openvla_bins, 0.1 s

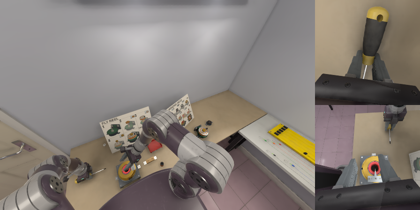R -201 358 639, -60 76 25, -56 -62 55, 50. L -499 521 778, 1 73 68, -43 -62 66, 26. Base. Camera 938, 0 -73 -69

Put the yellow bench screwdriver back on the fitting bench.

128 128 128 128 128 128 136 128 129 129 128 128 128 1 128 128 128
